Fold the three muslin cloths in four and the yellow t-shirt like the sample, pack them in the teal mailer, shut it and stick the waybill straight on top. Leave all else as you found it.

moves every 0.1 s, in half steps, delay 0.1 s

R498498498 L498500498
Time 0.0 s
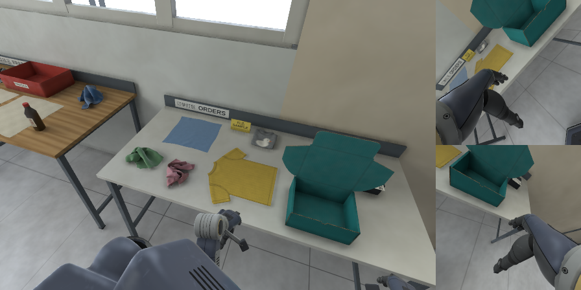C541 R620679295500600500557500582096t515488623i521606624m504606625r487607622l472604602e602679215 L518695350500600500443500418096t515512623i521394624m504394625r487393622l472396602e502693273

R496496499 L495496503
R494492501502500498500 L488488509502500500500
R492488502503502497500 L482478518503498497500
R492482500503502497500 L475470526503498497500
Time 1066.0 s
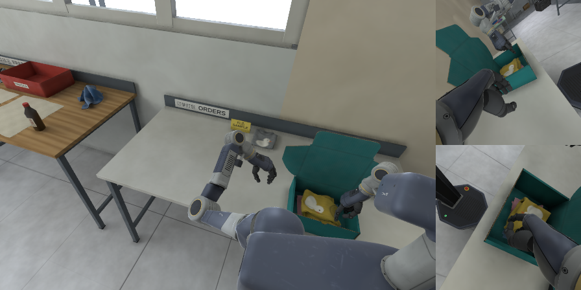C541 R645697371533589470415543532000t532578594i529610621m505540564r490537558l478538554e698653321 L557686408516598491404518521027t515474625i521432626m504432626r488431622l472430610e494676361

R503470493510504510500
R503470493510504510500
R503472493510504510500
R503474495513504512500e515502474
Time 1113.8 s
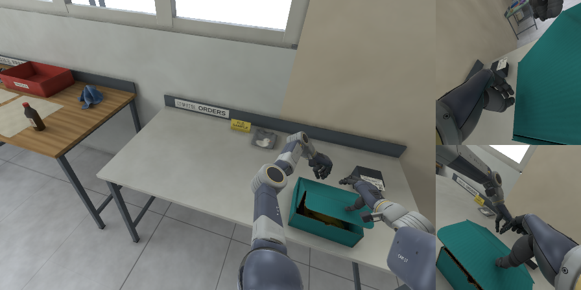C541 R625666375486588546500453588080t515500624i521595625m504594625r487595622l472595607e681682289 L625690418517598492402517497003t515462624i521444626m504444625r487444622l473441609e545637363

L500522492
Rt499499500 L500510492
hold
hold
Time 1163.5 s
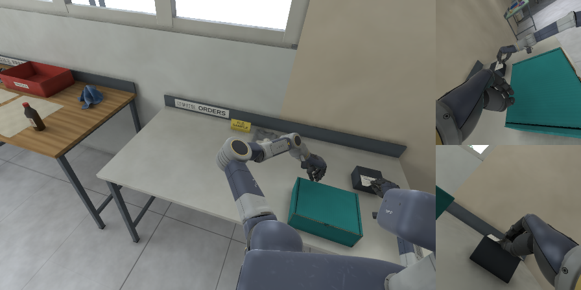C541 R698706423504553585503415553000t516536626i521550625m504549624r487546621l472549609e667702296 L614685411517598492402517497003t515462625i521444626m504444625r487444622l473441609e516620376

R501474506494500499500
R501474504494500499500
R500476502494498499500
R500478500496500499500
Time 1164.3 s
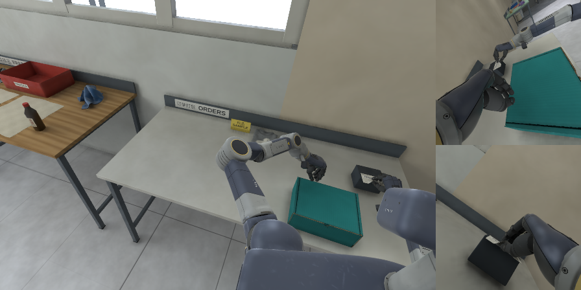C541 R699702425504560580503420560002t516533626i521550625m504549624r487546621l472549609e675698295 L614685411517598492402517497003t515462625i521444626m504444625r487444622l473441609e516620376

Ri500498500
Rt499518495i500499500
hold
Ri500497499
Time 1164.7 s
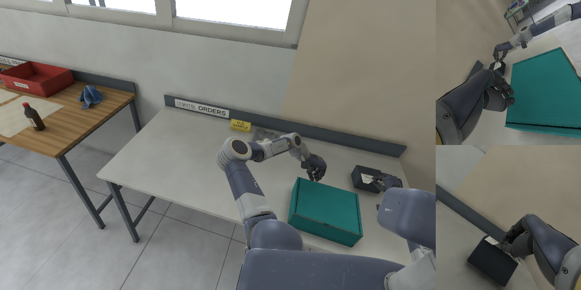C541 R699702425504560580503420560002t516533626i521552626m504549624r487546621l472549609e675698295 L614685411517598492402517497003t515462625i521444626m504444625r487444622l473441609e516620376

Rt499518494
R499490496
hold
Rt499516495i500497499
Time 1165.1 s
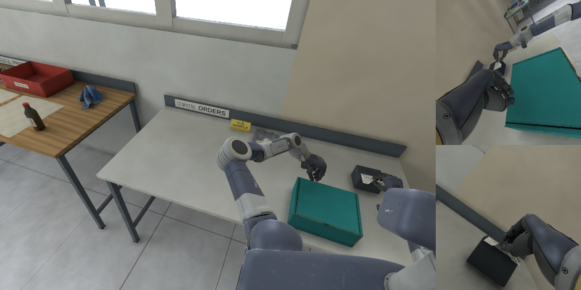C541 R699701425504560580503420560002t515534626i521552626m504549625r487546621l472549609e675698295 L614685411517598492402517497003t515462625i521444626m504444625r487444622l473441609e516620376

hold
hold
Rt499515495i500498499
hold
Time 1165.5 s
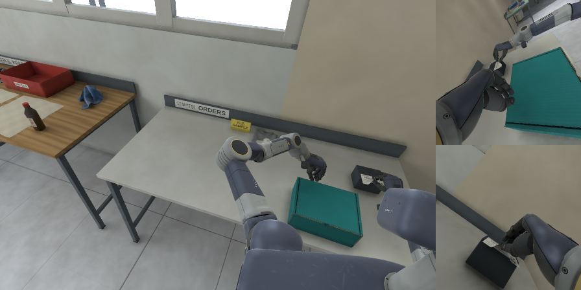C541 R699701425504560580503420560002t515534626i521551626m504549625r487546621l472549609e675698295 L614685411517598492402517497003t515462625i521444626m504444625r487444622l473441609e516620376

hold
Rt500514496i499496499
R498498498t501515496r500504500l500504500
Rt501516496
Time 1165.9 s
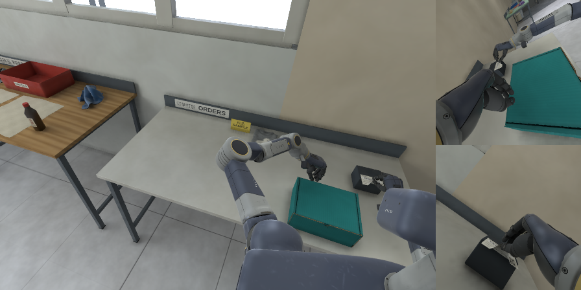C541 R699701425504560580503420560001t515534626i521549625m504549624r487546621l472549609e675698295 L614685411517598492402517497003t515462625i521444626m504444625r487444622l473441609e516620376

R497496497i500498499
Rm500499500
Rt501507498i500496499m500499500
Rt501508497
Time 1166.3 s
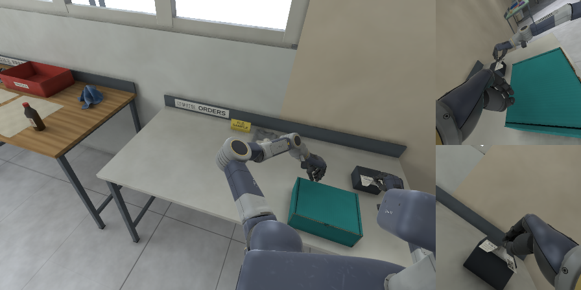C541 R699701425504560580503420560000t515541624i521551626m504549625r487550621l472553609e675698295 L614685411518598492402517497003t515462625i521444626m504444625r487444622l473441609e516620376

Rt500504499i500497499m500501500
Rt500503499i500498499m500501500
Rm500500499
Rt501504499i499497499m500499500
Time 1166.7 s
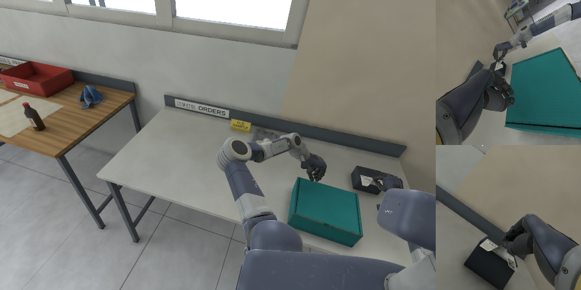C541 R699701425504560580503420560000t515541625i522551626m504550625r487550621l472553609e675698295 L614685411517598492402517497003t515462625i521444626m504444625r487444622l473441609e516620376

Rt501505499
R499500496502500500500t500501499i499500500m500503501r500503501l500503501
R499502494504500499500t500493500i500509501m500506500r500511501l499508501
R496506493506500501500t500485500i500511499m500518501r500515501l499515500
R496510491508500500500t500485500i500515500m500515500l500515500
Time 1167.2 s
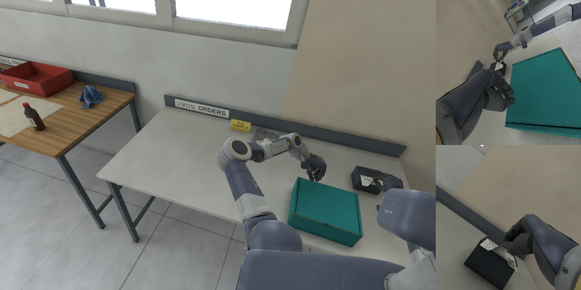C541 R699702425504559581503419559001t515538624i521555626m504554625r487556622l472557610e672700295 L614685411517598492402517497003t515462625i521444626m504444625r487444622l473441609e516620376

R496512491510500500500i500512500m500512500r500508499l501510499
R496512493510500500500i500507500r500505499l501505500
R496512493510500498500
R498512492510500498500l500501500
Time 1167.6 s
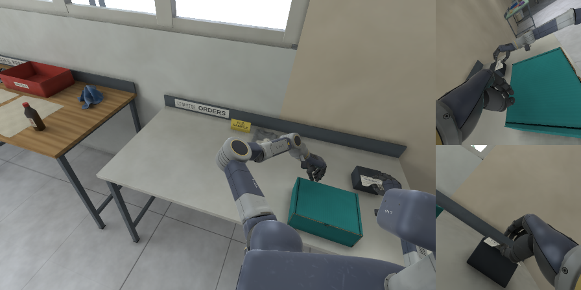C541 R698704423504553584503415553027t515526624i521568626m504568625r487567621l473570609e667702296 L614685411517598492402517497003t515462625i521444626m504444625r487444622l473441609e516620376

R498514492510500500500
R499514494510500500500
R499510496510500500500
R499508496
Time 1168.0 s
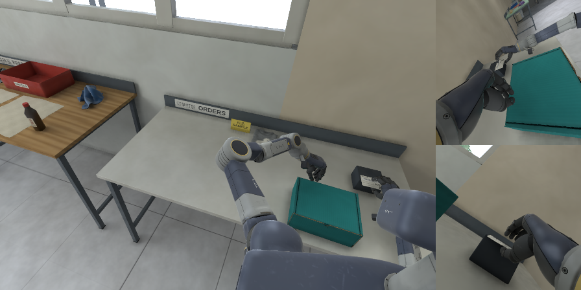C541 R698707422505547588502412547028t515525624i521568625m504568625r487569621l473571609e662704297 L614685411517598492402517497003t515462625i521444626m504444625r487444622l473441609e516620376

R497504497504500499500
R500500498502500500500
R500498498
hold
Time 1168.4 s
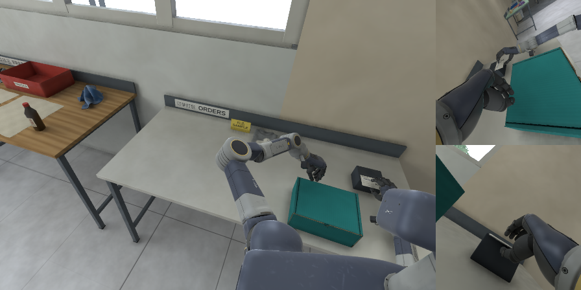C541 R698709422505544590502410544028t515525624i521568625m504568625r487569621l473571609e661704298 L614685411517598492402517497003t515462625i521444626m504444625r487444622l473441609e516620376

Rt500503500i500497500m500497500r500498500l500498500
Rt500505500i500495500m500495500r500496500l500495500
Rt500505500i500495500m500495500
Rt500505500i500495500m500495500r500496500l500495500
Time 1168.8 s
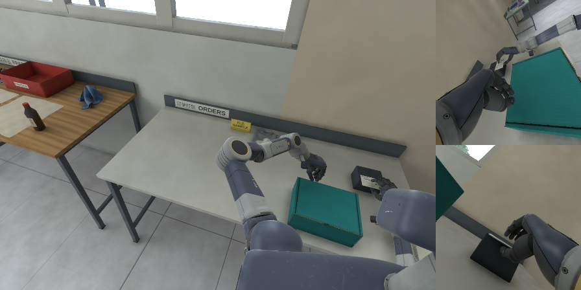C541 R698708422505544590502410544024t515527624i521566625m504566625r487567621l473569609e661704298 L614685411517598492402517497003t515462625i521444626m504444625r487444622l473441609e516620376

Rt500504500i500495500m500495500r500496500l500495500
Rt500504500i500495500m500495500r500496500l500495500
Rt500504500i500494500m500495500r500496500l500495500
Rt500504500i500494500m500495500r500496500l500495500
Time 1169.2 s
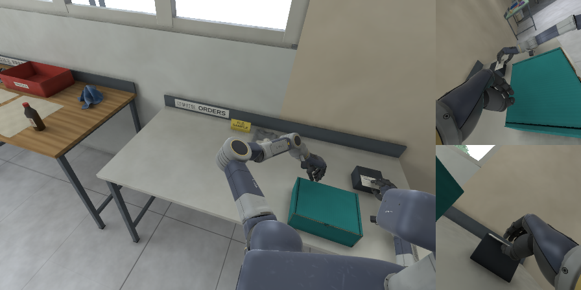C541 R698708422505544590502410544011t515533624i521559626m504559625r487561621l473562609e661704298 L614685411517598492402517497003t515462625i521444626m504444625r487444622l473441609e516620376

Rt500504500i500494500m500495500r500496500l500495500
Rt500505500i500494500m500495500r500496500l500495500
Rt500505500m500495500r500496500l500495500
Rt500505500r500496500
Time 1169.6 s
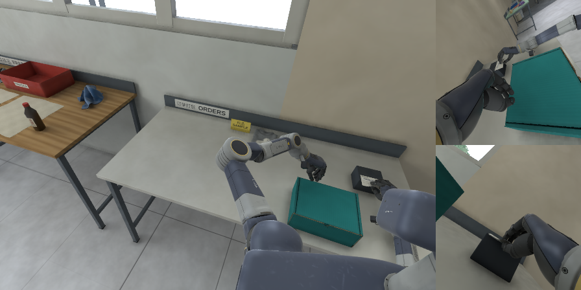C541 R698708422505544590502410544000t515538625i521553626m504553626r487557621l473556609e661704298 L614685411517598492402517497003t515462625i521444626m504444625r487444622l473441609e516620376

Ri500496498m500499499r500494500l500496500
Rt501510496i499491497m500498498r500492500l500495500
Rt502519492i499487495m500496497
Rt503523489i498485493m501495497
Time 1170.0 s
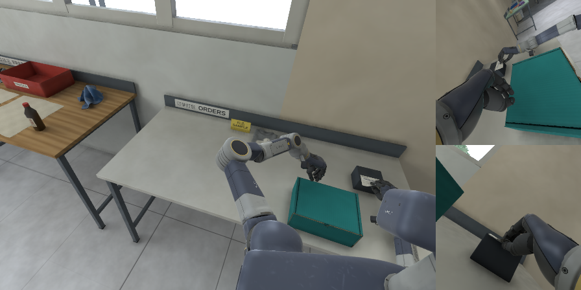C541 R698708422505544590502410544000t515539625i521552626m504551625r487549622l473551610e661704298 L614685411517598492402517497003t515462625i521444626m504444625r487444622l473441609e516620376

Ri499485494
Ri499484494m501495498
Rt503521491r501497499
Rt501521491
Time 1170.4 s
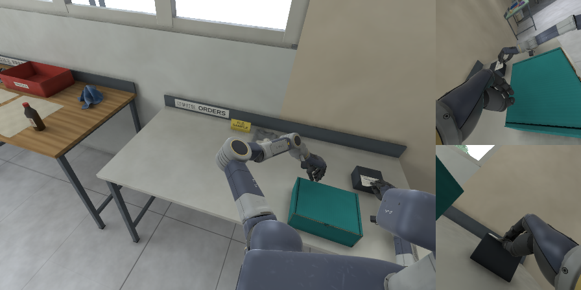C541 R698708422505544590503410544000t517540624i523551626m505550624r487547622l473549609e661704298 L614685411517598492402517497003t515462625i521444626m504444625r487444622l473441609e516620376

Ri496486494
hold
hold
hold
